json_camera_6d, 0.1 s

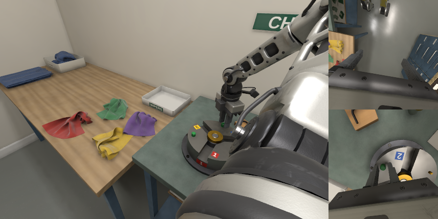R 249 53 623, 7 80 59, 23 57 -79, 26. L -366 67 -7, 0 81 58, -61 46 -65, 110. Base. Head -53 36. Camera 1358, 0 -81 -58
{"right": {"position": [0.249, 0.053, 0.623], "rotation": [0.970, -0.192, 0.150, 0.234, 0.566, -0.791], "gripper": 0.026}, "left": {"position": [-0.366, 0.067, -0.007], "rotation": [0.796, 0.352, -0.492, -0.606, 0.463, -0.647], "gripper": 0.110}, "base": [0.000, 0.000, 0.000], "head": [-0.919, 0.621]}

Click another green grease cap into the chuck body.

{"right": {"position": [0.249, 0.056, 0.626], "rotation": [0.966, -0.222, 0.133, 0.238, 0.565, -0.790], "gripper": 0.026}, "left": {"position": [-0.366, 0.068, -0.007], "rotation": [0.796, 0.352, -0.492, -0.606, 0.464, -0.647], "gripper": 0.110}, "base": [0.000, 0.000, 0.000], "head": [-0.918, 0.620]}
